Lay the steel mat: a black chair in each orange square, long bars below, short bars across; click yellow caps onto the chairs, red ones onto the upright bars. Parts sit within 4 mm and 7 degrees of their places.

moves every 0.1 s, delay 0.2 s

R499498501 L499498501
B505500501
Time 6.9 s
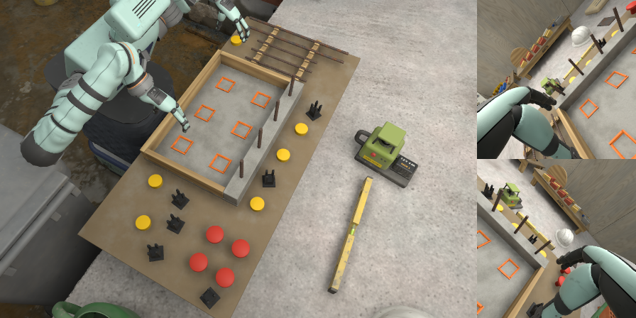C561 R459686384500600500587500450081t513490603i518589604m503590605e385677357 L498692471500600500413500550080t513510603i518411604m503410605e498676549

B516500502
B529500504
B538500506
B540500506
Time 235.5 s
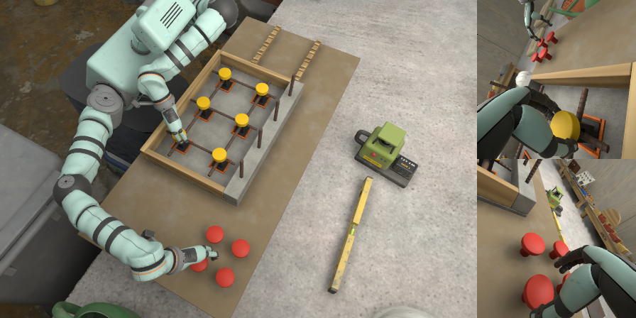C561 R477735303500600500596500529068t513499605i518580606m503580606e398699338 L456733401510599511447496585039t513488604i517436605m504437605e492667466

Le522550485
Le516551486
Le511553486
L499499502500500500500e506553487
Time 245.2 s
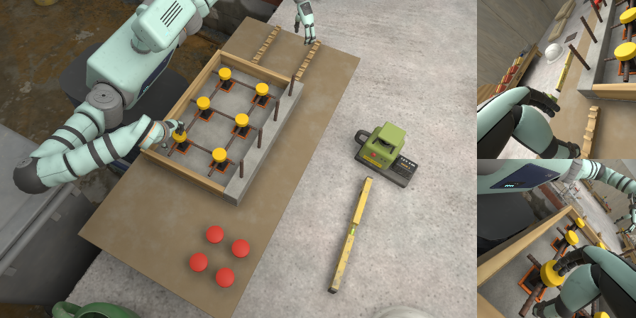C561 R452730395499600499548502588053t513506605i517572605m503572605e377690344 L559712491500600500455500589054t513494604i517427605m504427605e506689566

Ri501502500m500502501
Ri501503501m500503501
Ri501504501
Rm500504502
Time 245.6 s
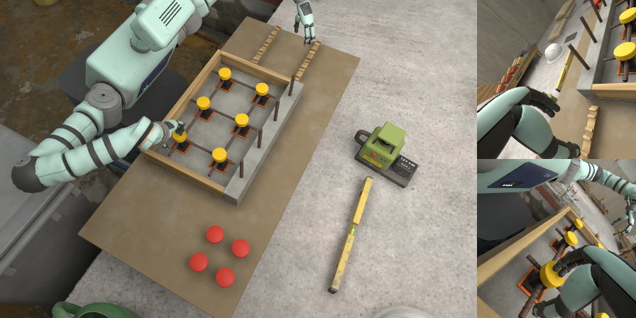C561 R452730395500600501548499588053t513506605i518571605m503571604e376690345 L560713491500600500455500589054t513494604i517427605m504427605e506689566

R498509499t500495500i501509501m500509502
R498505499t500493500i501513500m500513501
R498498499i501514500m500514501
R499489501i501514499m500514501
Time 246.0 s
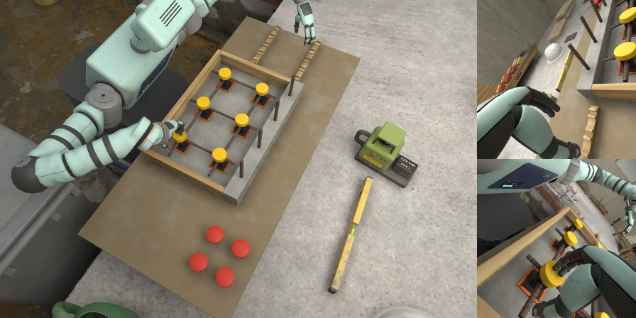C561 R452730394500600500548500588059t513502605i518573606m504574605e376690345 L560713491500600500455500589054t513494604i517427605m504427605e506690566

R501483500497501501500i500502500m500510500
R504484496498502501500i499495500m500498500
R511491490499505500500m500494499
R519498482500508500500m500493500
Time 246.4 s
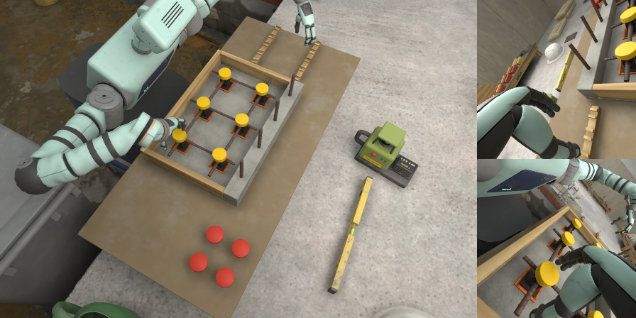C561 R453725394498600497549503587074t513499605i518583606m504587606e379690344 L560712491500600500455500589054t513494604i517427605m504427605e506690566

R524502474500511500500i500499500
R527504467500515500500
R526505461500517499500
R522504458500518499500
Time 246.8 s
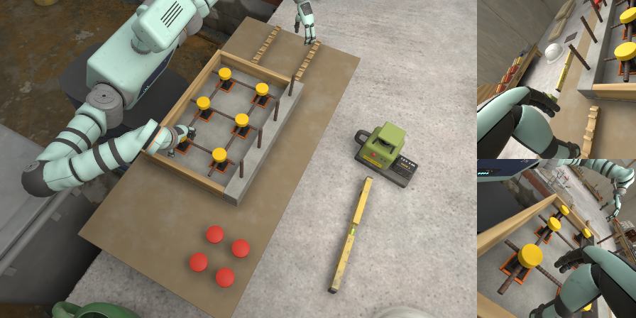C561 R464725383497600498563503578069t513499605i518580605m504580606e383691342 L560713491500600500455500589054t513494604i517427605m504427605e506689566

R516504457500519499500
R512503457499520499500
R510501458499519499500
R508501458499519499500
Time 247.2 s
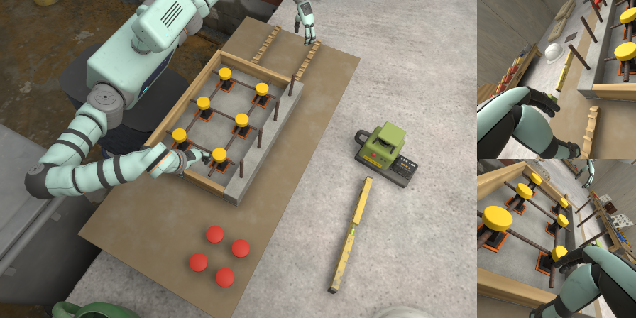C561 R472728364498600500582502557069t513499605i518580605m504580606e383693342 L560712491500600500455500589054t513494604i517427605m504427605e505689566

R506501457499519499500
R504501457500519499500
R503501457500519499500
R502501456499519499500
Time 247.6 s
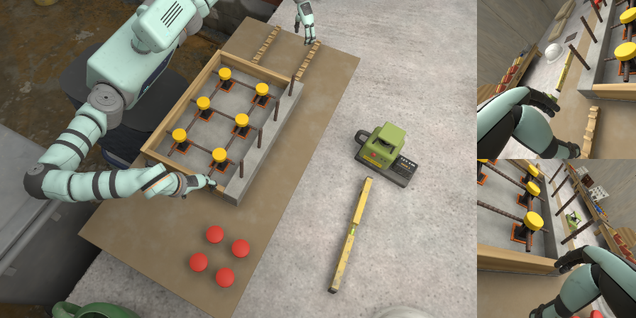C561 R475729345498600501595502532069t513499605i518580605m504580606e382693342 L560712491500600500455500589054t513494604i517427605m504427605e505689566

R501502454499519499500
R501502452499520499500
R501503452499519499500
R500504453499517499500e513502497
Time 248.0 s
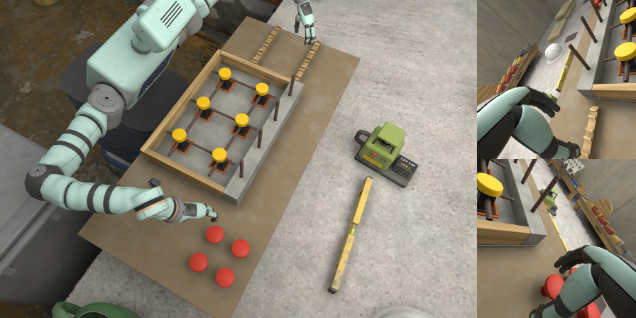C561 R477730325499600501600501503069t513499605i518580605m504580606e384694341 L560712491500600500455500589054t513494604i517427605m504427605e505689566

R499505459499514499500
R499505467498511500500
R499506476499508500500
R499506486499505499500
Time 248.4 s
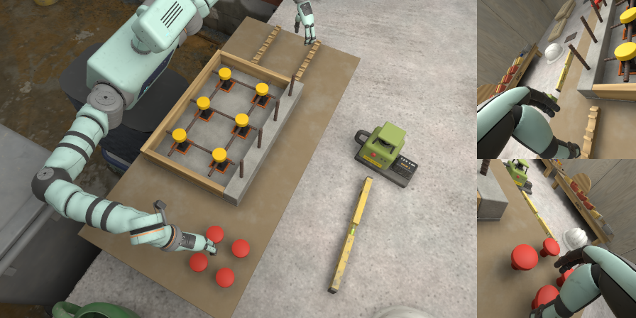C561 R477733307500600501598500482069t513499605i518580605m504580606e388695340 L560712491500600500455500589054t513494604i517427605m504427605e505689566

R499504494
hold
hold
hold
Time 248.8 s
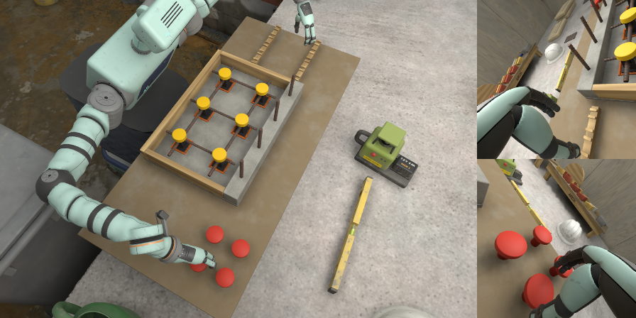C561 R477735303500600500597500477069t513499605i518580605m504580606e389696340 L560712491500600500455500589054t513494604i517427605m504427605e505689566

R499503501t500504500i500495500m500496500
R499507501500501501500
R500511501t500504500m500496500
R500512501500500500500t500504500i500495500m500495500
R499510501t500504500i500495500m500495500
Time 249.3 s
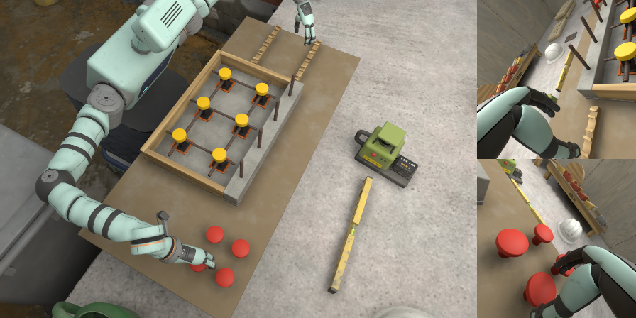C561 R477738303500600500597500477062t513502605i518576605m504577606e389697340 L560712491500600500455500589054t513494604i517427605m504427605e505689566

R499506501t500504500m500495500
Rt500504500i500495500m500495500
Rt500504500i500495500m500495500
Rt500504500i500495500m500495500
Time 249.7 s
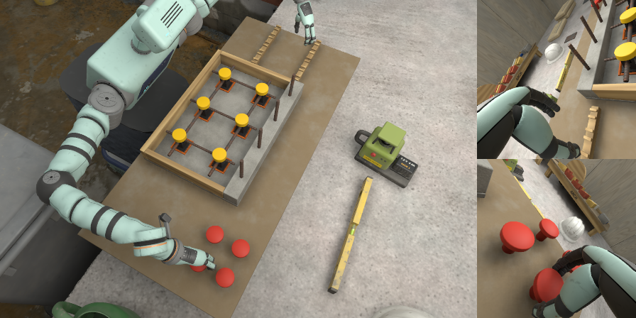C561 R477742303500600500597500477053t513506605i518571605m504571606e388697340 L560712491500600500455500589054t513494604i517427605m504427605e505689566

Rt500499500i500495500m500494500
Rt500505500m500498499
Rt501520497i500489498m500494498
Rt502533493i499481496m500491497
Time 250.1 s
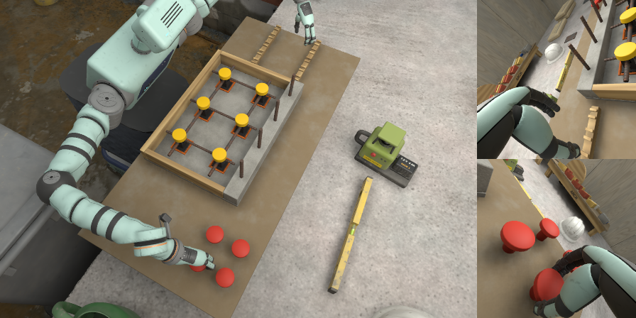C561 R477742303500600500597500477048t513507605i518567606m504567606e388697340 L560713491500600500455500589054t513494604i517427605m504427605e505689566

Rt503536490i499478494m500489497
Rt503537490i499476494m500486497
hold
hold
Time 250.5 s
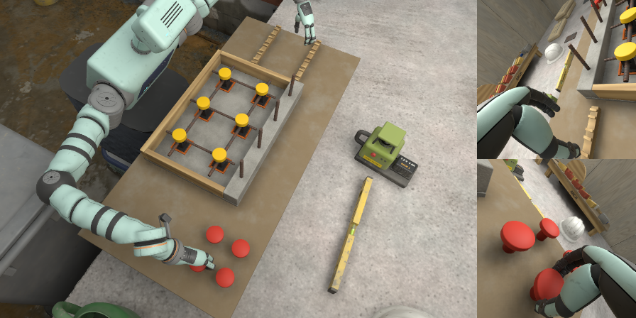C561 R477742303500600500597500477044t513510605i518566605m503566605e388697340 L560712491500600500455500589054t513494604i517427605m504427605e505689566

Rt503536489
hold
R499495500
R499490501
R500481502
R502473503
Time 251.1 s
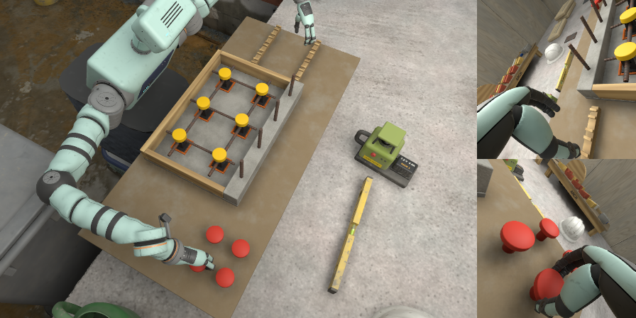C561 R477741303500600500597500477043t513510605i518566605m503566606e388697340 L560713491500600500455500589054t513494604i517427605m504427605e506689566

R508468509500498500500
R515466518500496500500
R522467526500495500500 L499499501
R527470533500495500500
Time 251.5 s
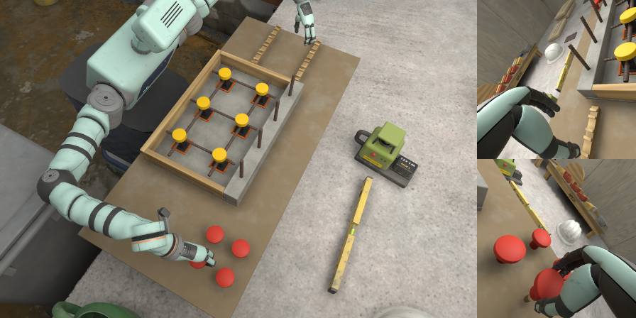C561 R480729305500600500598500479043t513510605i518566605m503566606e392695340 L560712491500600500455500589054t513494604i517427605m504427605e505689566

R530474537500494500500
R530478539500494499500e528492502
R529480541500494499500e527492503
R529481542500493500500
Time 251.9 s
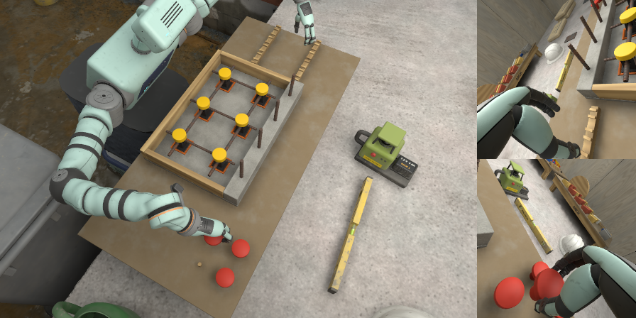C561 R492718320499600500599501487043t513510605i518566605m503566606e402693340 L560713491500600500455500589054t513494604i517427605m504427605e505689566

R529484542500492500500
R528485543500492500500
R527486544500493499500
R527486545501493499500
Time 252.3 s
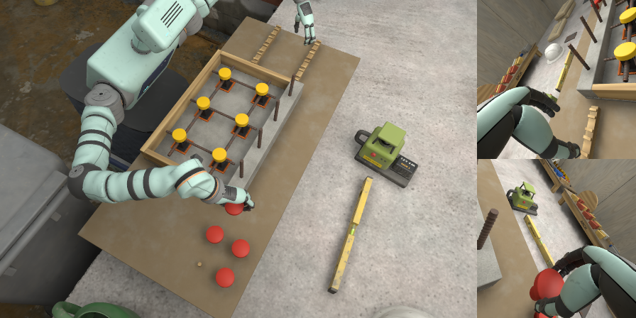C561 R505711338499600500600501498043t513510605i518566605m503566606e415690342 L560713491500600500455500589054t513494604i517427605m504427605e505689566

R526487545501492500500
R526488545500492500500
R525489545500493499500e533492517
R524489546500493499500e532491519
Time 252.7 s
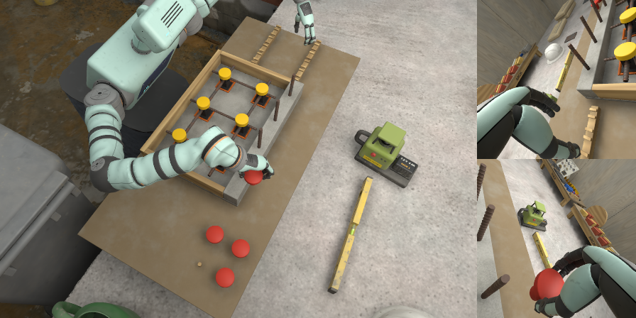C561 R518705358499600500600501510043t513510605i518566605m503566606e429688348 L560713491500600500455500589054t513494604i517427605m504427605e505689566

R523489547500494499500
R522490547500494499500
R521491547500494499500
R519492548501494500500
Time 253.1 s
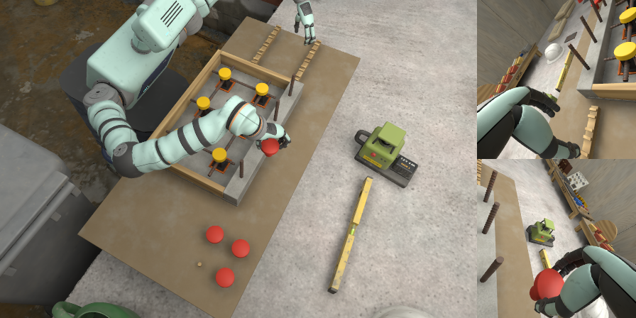C561 R529701379499600499598501520043t513510605i518566605m503566606e442683357 L560713491500600500455500589054t513494604i517427605m504427605e505689566

R518491550501495500500
R517492550500496499500
R515493550
R514494550e521492537
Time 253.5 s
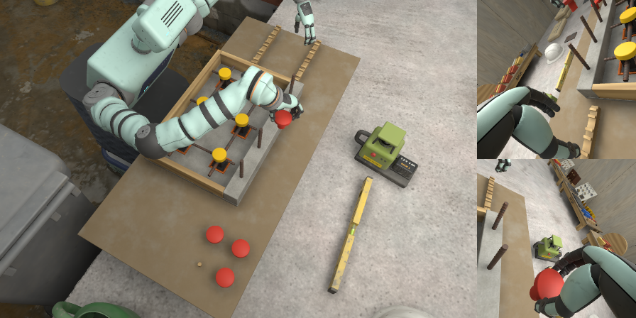C561 R538698401499600500596501528043t513510605i518566605m503566606e454681370 L560713491500600500455500589054t513494604i517427605m504427605e505689566

R513495550
R511495550
R510497548
R508498544
